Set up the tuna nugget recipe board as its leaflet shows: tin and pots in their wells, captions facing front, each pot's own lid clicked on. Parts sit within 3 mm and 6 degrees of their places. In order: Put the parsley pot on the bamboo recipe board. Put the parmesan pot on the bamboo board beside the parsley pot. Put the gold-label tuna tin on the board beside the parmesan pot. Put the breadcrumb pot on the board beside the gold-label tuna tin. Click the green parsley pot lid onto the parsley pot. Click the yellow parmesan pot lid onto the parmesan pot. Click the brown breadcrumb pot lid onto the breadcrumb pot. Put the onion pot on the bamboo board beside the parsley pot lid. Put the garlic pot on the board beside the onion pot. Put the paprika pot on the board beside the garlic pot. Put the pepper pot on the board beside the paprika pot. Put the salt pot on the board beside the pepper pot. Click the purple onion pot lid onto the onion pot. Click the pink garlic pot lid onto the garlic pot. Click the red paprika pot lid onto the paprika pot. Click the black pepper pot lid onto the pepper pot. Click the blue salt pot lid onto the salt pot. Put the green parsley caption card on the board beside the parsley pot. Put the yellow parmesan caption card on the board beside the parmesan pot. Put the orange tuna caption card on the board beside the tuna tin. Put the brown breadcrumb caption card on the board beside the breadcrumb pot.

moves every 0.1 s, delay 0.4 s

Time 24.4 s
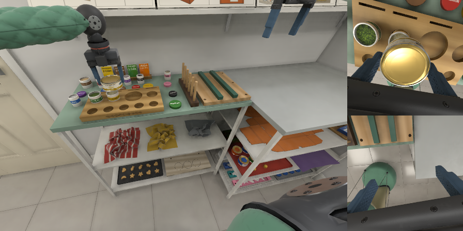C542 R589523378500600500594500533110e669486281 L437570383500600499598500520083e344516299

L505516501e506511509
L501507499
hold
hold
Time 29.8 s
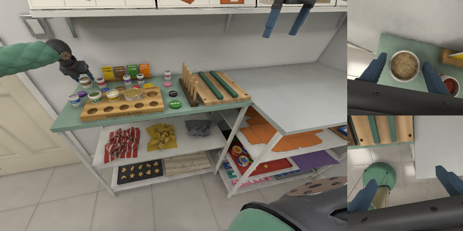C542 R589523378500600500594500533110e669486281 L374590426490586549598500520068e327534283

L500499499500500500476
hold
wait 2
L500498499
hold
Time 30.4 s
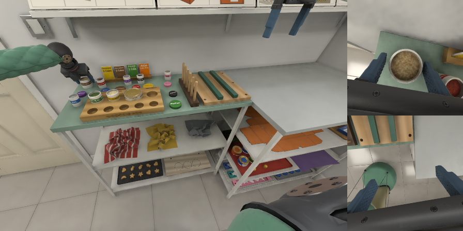C542 R589523378500600500594500533110e669486281 L373591426490586549598500520068e327535283

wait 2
L500491498
L501483497e503493503
L507475492e503489502
L516470487e503487501
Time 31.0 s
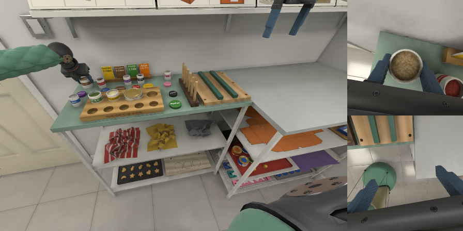C542 R589523378500600500594500533110e669486281 L374591426490586549598500520053e327535284

L527471481
L536475477
L542482476
L544486477e509489510
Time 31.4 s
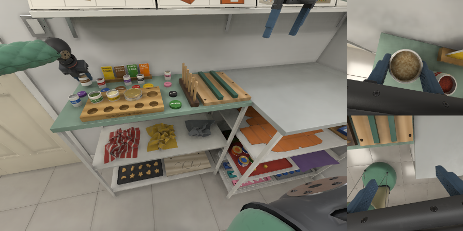C542 R589523378500600500594500533110e670487281 L376583424490586549598500520053e327530282

L545490479e510488511
L547491481
L548493482
L548495483
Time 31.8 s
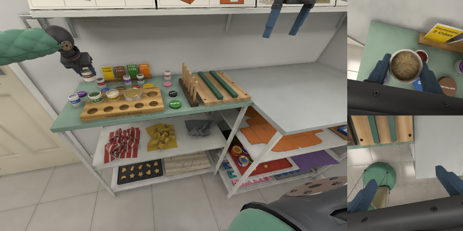C542 R589523378500600500594500533110e669486281 L392574415490586550598500520053e329524282

L549496484e519491522
L550497485e521491524
L550498486e522494525
L549500488e524497527
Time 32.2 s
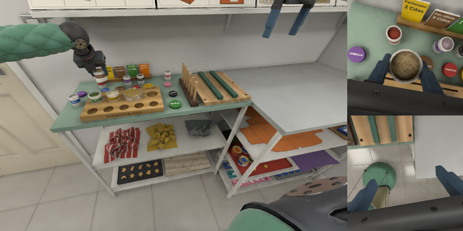C542 R589523378500600500594500533110e669486281 L413571407490586550598500520053e333520288

L550502489e527495528
L550504489
L550506490
L547508491e531502529
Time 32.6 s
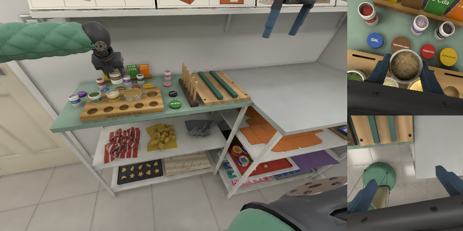C542 R589523378500600500594500533110e669486281 L435570401490586549598500520053e343516298

L544513492e531503528
L536516493e527507524
L523516495500501499500e519509517
L511513497e510508510
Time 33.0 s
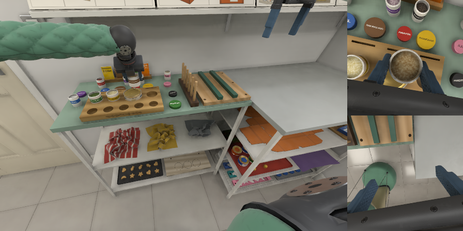C542 R589523378500600500594500533110e669486281 L458573397490586549598500520053e355514309

L503506498e507507507
Le504506505
hold
L500498499
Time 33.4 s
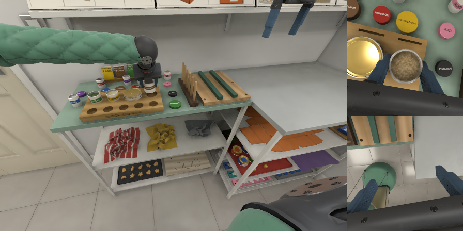C542 R589523378500600500594500533110e668486281 L471580395490586549598500519053e362516316

L500499499
L500502499
L499506500500500501500
L499509500
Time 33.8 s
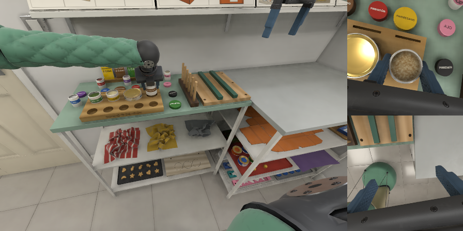C542 R589523378500600500594500533110e669486281 L472582395491587549598500519053e363517316

L500509499
L500507498
L499505498
L499502499
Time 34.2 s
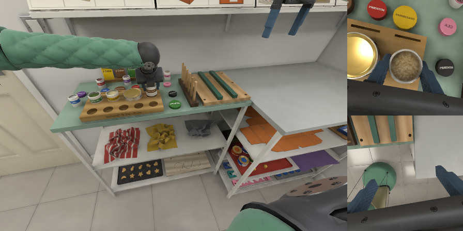C542 R589523378500600500594500533110e668486281 L472584395490587549598500519053e363519317

L499500499500500500510
hold
L500499499
hold
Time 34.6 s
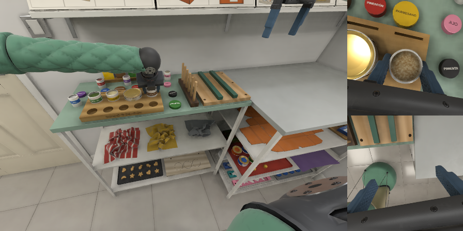C542 R589523378500600500594500533110e668486281 L472588395490587549598501519053e363520317

hold
hold
L499491498
L499483498
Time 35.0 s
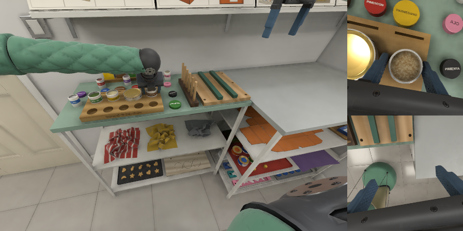C542 R589523378500600500594500533110e668486281 L472588395490587549598501519063e363521318

L501475498499500499500e504489499
L503472496497500499500
L511478491494500499500
L519488487491499498505
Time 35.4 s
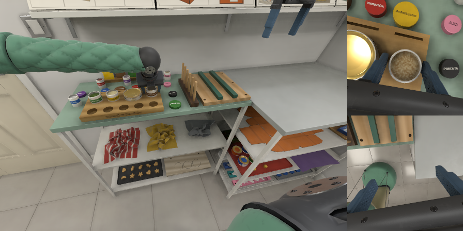C542 R589523378500600500594500533110e669486281 L472585395490587549598501519063e363519317

L526500484488499497500
L532509480484500496508
L532514480483500496500e526516521
L532515481483500496500e526516520
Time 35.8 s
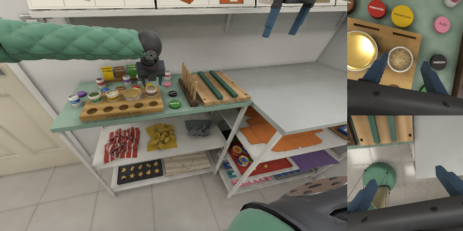C542 R589523378500600500594500533110e668486281 L475577393491590543598500519063e365514317

L530517482484500497500
L529519483485500497500
L523517487489500497500
L513512492494500498500
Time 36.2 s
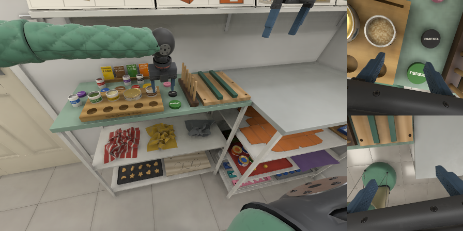C542 R589523378500600500594500533110e668486281 L491582384497598517598500520074e376519325

L505505495
hold
L500498498500500500500
hold
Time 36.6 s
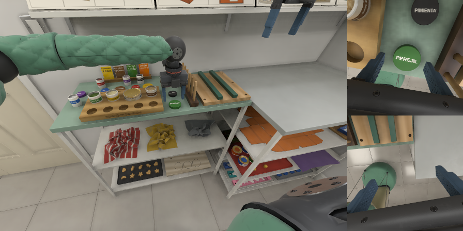C542 R588523378500600500594500533110e668486281 L500590378500600501598500520074e383527331

L500500500
L499505500
L499511500
L500512499
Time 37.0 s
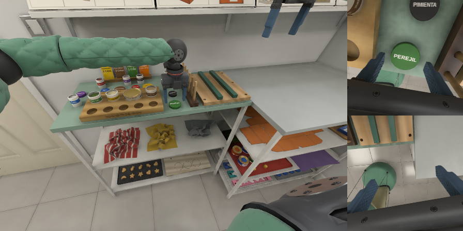C542 R589523378500600500594500533110e668486281 L501590378500600500598500520074e384527331

L500510499
L499506499
L499503499
hold
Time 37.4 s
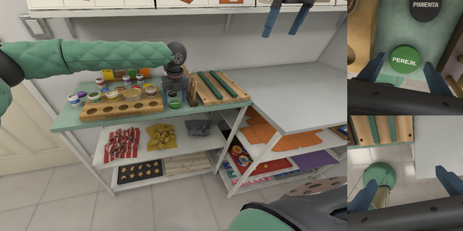C542 R588523378500600500594500533110e668486281 L501595378500600500598500520074e384530332

hold
L500498498500500500476
hold
hold
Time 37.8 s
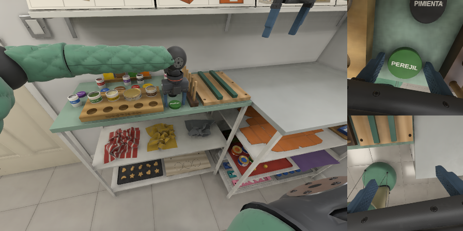C542 R589523378500600500594500533110e668486281 L501597378500600500598500520074e384531332

hold
hold
hold
L499492499e504496501
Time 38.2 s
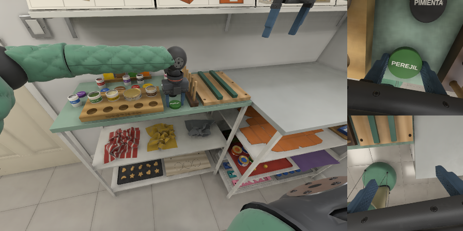C542 R589523378500600500594500533110e668486281 L501597378500600500598500520059e384531332

L497484498
L489475495
L479470492
L467472490
L459476489e469492481
L453481490e466494478
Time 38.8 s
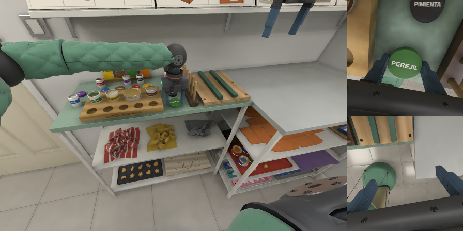C542 R589523378500600500594500533110e668486281 L501594378500600500598500520059e383529331

L452485493e466497477
L452490495e468501477
L450492496e468504476
L448494498e469504475
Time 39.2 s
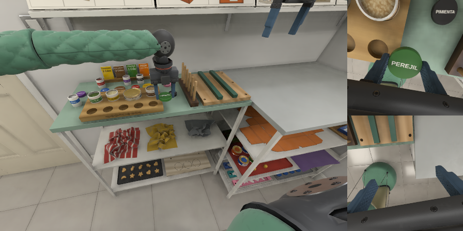C542 R588523378500600500594500533110e668486281 L485581374500600500598500520059e367523321

L449495500
L451497501
L451498502
L451499504
